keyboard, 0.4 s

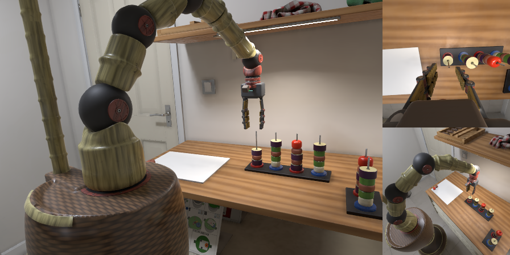R 254 275 1141, 1 100 1, 86 0 -52, 52. Base. Camera 482, -2 23 97, 100 8 0

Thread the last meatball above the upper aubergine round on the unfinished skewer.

> a83 r8 w20
